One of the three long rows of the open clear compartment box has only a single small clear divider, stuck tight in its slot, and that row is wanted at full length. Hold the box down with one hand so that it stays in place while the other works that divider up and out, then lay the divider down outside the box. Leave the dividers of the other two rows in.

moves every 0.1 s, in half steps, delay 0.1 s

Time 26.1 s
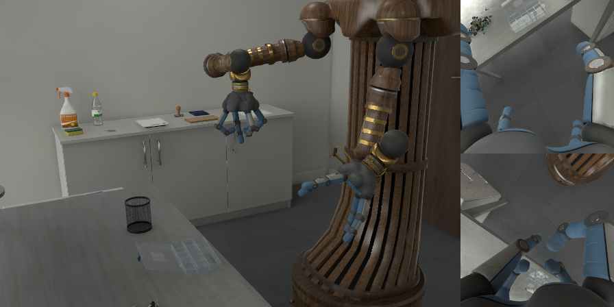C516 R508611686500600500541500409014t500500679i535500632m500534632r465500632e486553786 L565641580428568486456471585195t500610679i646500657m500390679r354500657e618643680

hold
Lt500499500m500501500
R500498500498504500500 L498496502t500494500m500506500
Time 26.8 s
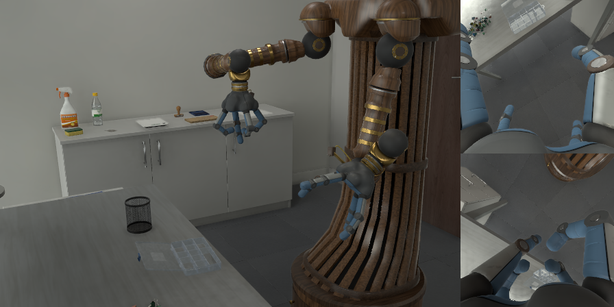C516 R507611684500600498531498405014t500500679i535500632m500534632r465500632e486554786 L562640580429569487457471586175t500598679i646500657m500403679r354500657e614642679

R483498473492532499500 L469486498503504493500t500495500m500511500
R482500469492534499500 L465484498503506491500t500495500m500511500
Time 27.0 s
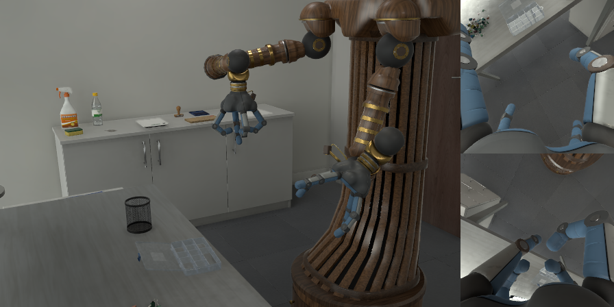C516 R505611680500600495519495402014t500500679i535500632m500534632r465500632e486556785 L559639579430570490458471586165t500594679i646500657m500409679r354500657e609640677

R481500465490534500500e503504483 L463482497503506491500t500493500m500511500
R479498463490532500500 L461482497503506491500t500492500m500511500
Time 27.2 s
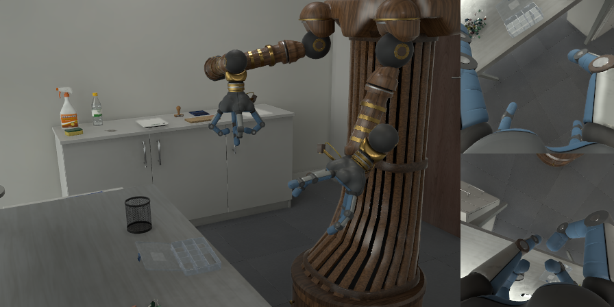C516 R503611676499600492506492400014t500500679i535500632m500534632r465500632e487556783 L555637579432573492459471587155t500590679i646500657m500416679r354500657e603638674

R477498464490532500500 L459482497503506491500t500492500m500511500
R479498465491534497500 L457482496503506491500t500492500m500512500e479482471
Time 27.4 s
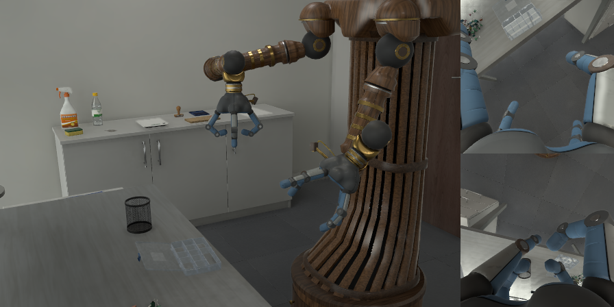C516 R501611673498599490497490401014t500500679i535500632m500534632r465500632e487556782 L552636578434575494460471587146t500586679i646500657m500421679r354500657e600636672

R479498463491534497500 L457480496503506493500t500492500m500512500e511494459
R481500463489532498500 L461482497503506493500t500492500m500512500e528502450
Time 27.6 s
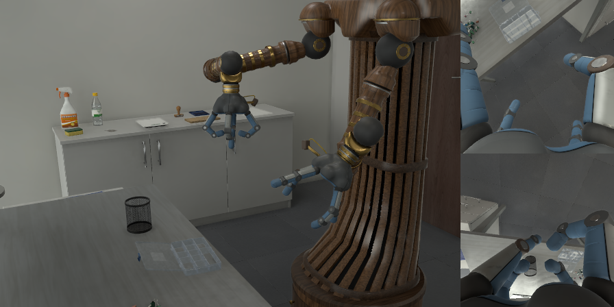C516 R498611669498599487483487402014t500500679i535500632m500534632r465500632e487557780 L547635578436577496461472588135t500582679i646500657m500427679r354500657e597634669

R481500465489532498500 L461482497503506493500t500492500m500512500e529500448
R479498463489532498500 L459482497503506493500t500492500m500512500e527496446
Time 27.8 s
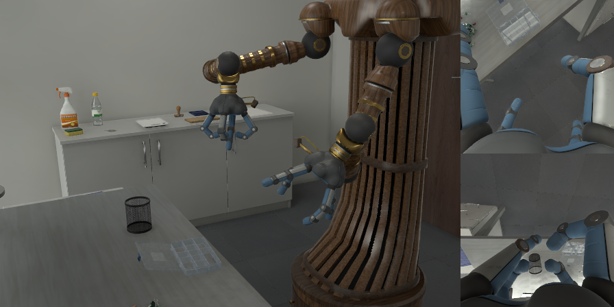C516 R496611664497599484471484406014t500500679i535500632m500534632r465500632e488559778 L542633577439579499462472588122t500576679i646500657m500435679r354500657e600634664

R477498464489532496500 L457482500503506493500t500490500m500512500e523492445
R477500465491534496500 L459484499503506493500t500489500m500513500e518488444
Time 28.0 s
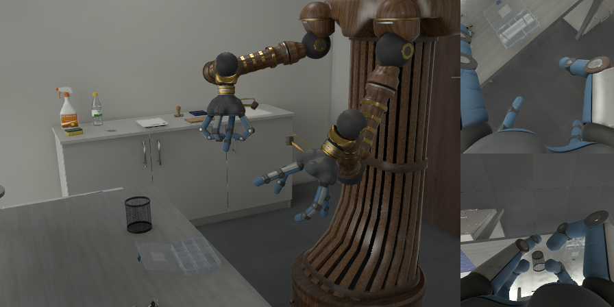C516 R493611659496598481459481411014t500500679i535500632m500534632r465500632e489559775 L538631577441581501463472589110t500571679i646500657m500442679r354500657e603634658

R479498463489534496500 L459482497503506493500t500488500m500513500e512482443
R479498463489532494500 L459482497503508493500t500488500m500513500e506478444
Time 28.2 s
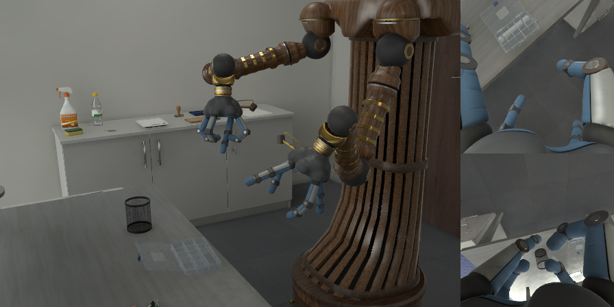C516 R491611655496598479448480417014t500500679i535500632m500534632r465500632e490560773 L533630576445583504464472589096t500565679i646500657m500449679r354500657e605632651

R479498465489532494500 L459482497503508493500t500487500m500513500e502474447
R479498465489532494500 L459480497503506493500t500487500m500513500e497472448
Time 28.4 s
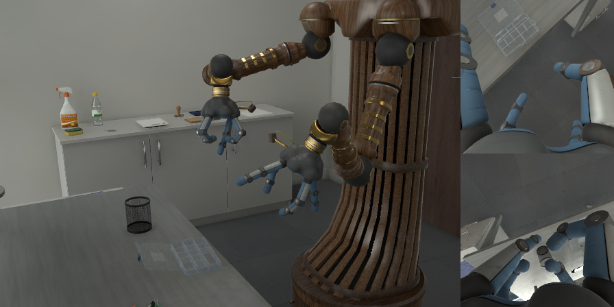C516 R488611651495597476437478426014t500500679i535500632m500534632r465500632e490562771 L529628576448585506466472590081t500557679i646500657m500457679r354500657e606630645

R479498463489532494500 L459480497503506493500t500487500m500513500e491470451
R481498463489532494500 L459482497503506493500t500487499m500513499e487466453
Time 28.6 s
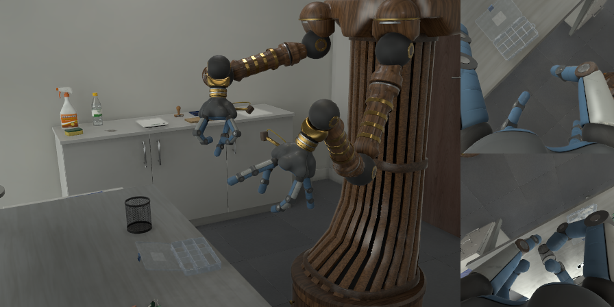C516 R486611646495596473428477435014t500500679i535500632m500534632r465500632e491562768 L524626575450586509467472590065t500549679i646500657m500464679r354500657e606627639

R481498463488530492500 L459482497503506493500t500487499m500514499e484464456
R479498463488530492500 L459480497503506493500t500487500m500512500e480462457
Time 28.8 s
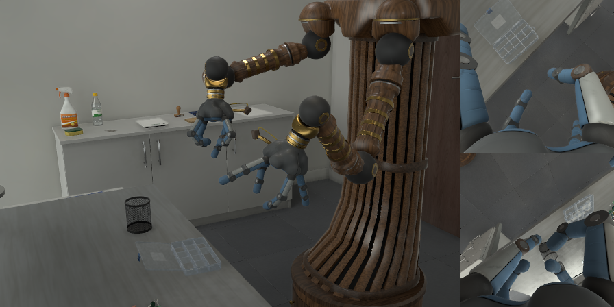C516 R483611642494595470419477445014t500500679i535500632m500534632r465500632e492563766 L519625575454588511468472591050t500541679i646500657m500472679r354500657e604623634

R481500463490532492500 L459480497503506493500t500489500m500506500e476460460
R481498465490532490500 L459480497503506493500t500488500m500505499e473456464
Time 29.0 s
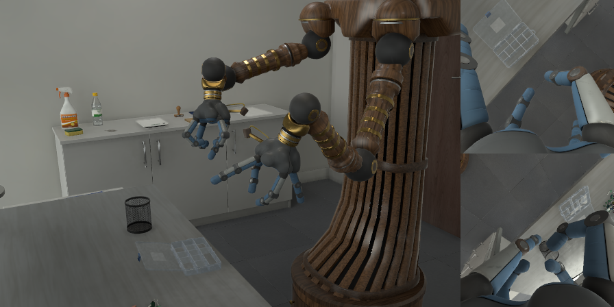C516 R480611636494594466411479459014t500500679i535500632m500534632r465500632e494564761 L514623574457589514470472591031t500531679i646500657m500481680r354500657e601617627

R483498462488530490500 L459482497503506493500t500488500m500502499e470454467
R481498463488530492500 L459480497503508493500t500497498i499500501m500508497r501500501e468452469
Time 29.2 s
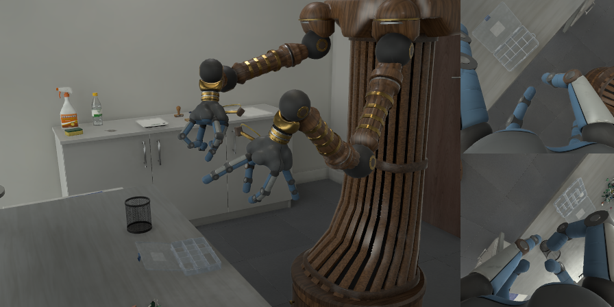C516 R479611632494593465407481468014t500500679i535500632m500534632r465500632e495565760 L510622573460590515471471591024t500526679i646500657m500482679r354500657e600615626

R483498462488532490500 L457480500503508493500t500490493i495500504m500520489r505500505e464452472
R481498463488532490500 L457480498503506493500t500497500i500500499m500500501r500500499
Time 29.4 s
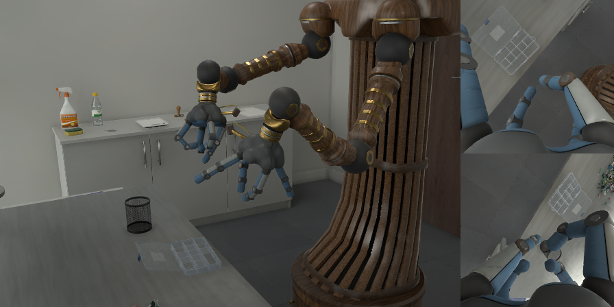C516 R476611628493592462403484479014t500500679i535500632m500534632r465500632e496565757 L506620573463591518473471592016t500519679i646500658m500484678r354500658e596610622

R483498462488530490500 L459482497503506491500t500491497i498500502m500507495r502500502
R483498462488530488500 L461482497501506492500t500486493i494500505m500515489r505500504
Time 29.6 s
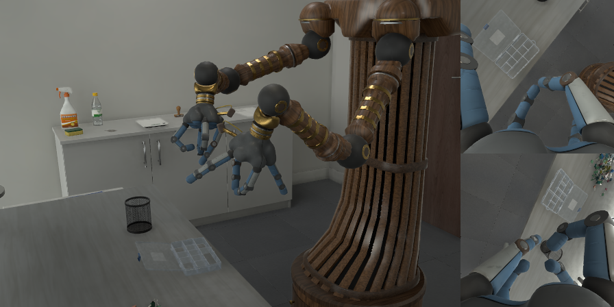C516 R474611623492591459401488492015t500500679i535500632m500534632r465500632e498566754 L501618573467592520474470592001t500515675i643500660m500495673r357500660e592604619

R485498462488530488500 L461482499501506494500t500503502i502500499m500492503r498500498
R485498462488530488500 L461482499503504493500t500505503i500500499m500493504r500500499
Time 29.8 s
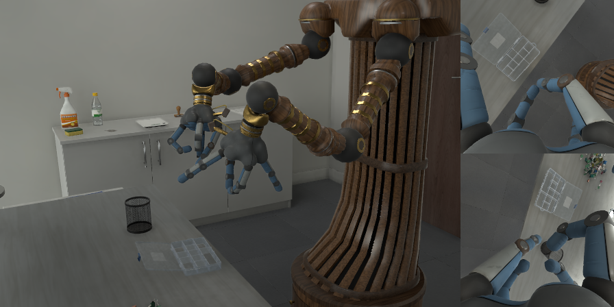C516 R472611618492590456400493504015t500500679i535500632m500534632r465500632e500566750 L496617572471593522476470592000t500511674i643500660m500495672r357500660e588598617

R487498462488528488500 L463482499503504493500t500505503i499500501r502500502
R487498462488528488500 L465484498501506496500t500496498i496500503m500506497r506500505
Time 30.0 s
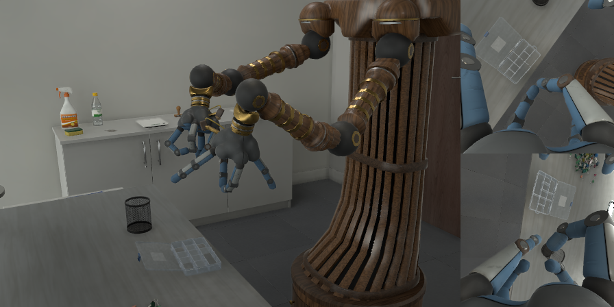C516 R470612613491588453402500519014t500500679i535500632m500534632r465500632e503566745 L491615571475594524477470592007t500515677i643500661m500489676r357500660e582589615

R487496460487530486500e519488462 L469486498501504496500t500489494i496500503m500516491r508500506
R489498459487530486500 L474486501501504496500t500491494i495500504m500514491r508500506
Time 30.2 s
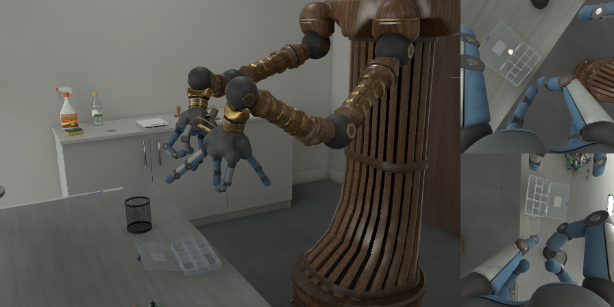C516 R468612609490587451404504526014t500500679i535500632m500534632r465500632e504566743 L488614571477594526478469593006t500515677i639500664m500489676r359500662e580586615

R487496462487528486500 L478486502499504496500t500505504i511500491m500490506r492500493
R489498463487528486500 L482490501499502496500
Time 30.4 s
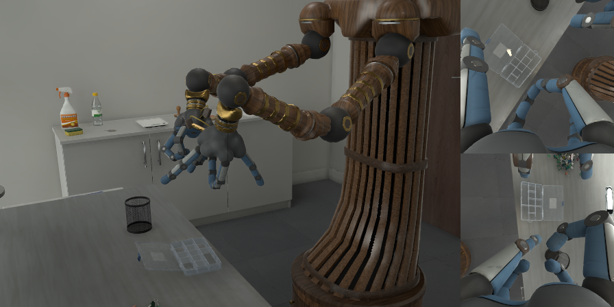C516 R467611604490585448408512537015t500500679i535500632m500534632r465500632e506565740 L485613571479594527479469593000t500510675i634500667m500495673r365500666e577581614

R491496461487528484500 L486492501500502498500i510500491r490500492
R493498463487528484500 L492492501i505500496m500495502
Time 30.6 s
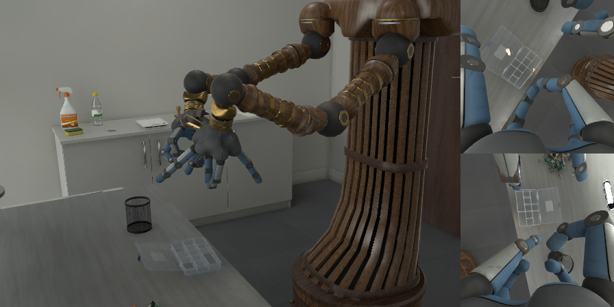C516 R465612598489583445415521548015t500500679i535500632m500534632r465500632e510564734 L482612570481594527479469593009t500515678i643500660m500487678r357500660e574575614

R496498464487528484500 L496494503500500500500i503500497
R496496466487526484500
